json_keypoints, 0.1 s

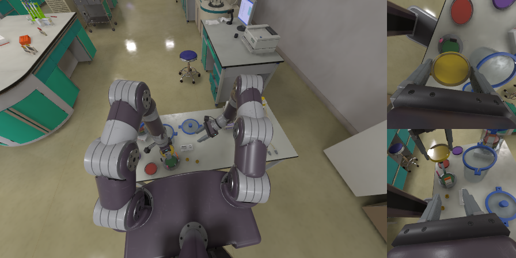R 404 -109 237, -7 75 -65, 100 9 0, 52. L 355 99 209, 1 0 -100, 95 31 1, 89. Base. Camera 11 -13 968, 52 -8 -85, -16 -99 0
{"right": {"points": [412.8, -199.1, 315.1, 368.7, -111.9, 236.8, 440.2, -105.2, 236.8]}, "left": {"points": [353.6, 98.7, 328.6, 406.6, 115.7, 209.1, 302.7, 82.2, 208.1]}, "base": [0.0, 0.0, 0.000]}

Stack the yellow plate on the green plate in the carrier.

{"right": {"points": [413.1, -198.8, 315.0, 368.9, -111.5, 236.8, 440.4, -104.9, 236.8]}, "left": {"points": [353.6, 93.7, 277.6, 405.5, 110.5, 158.2, 304.4, 77.8, 157.0]}, "base": [0.1, 0.1, 0.000]}
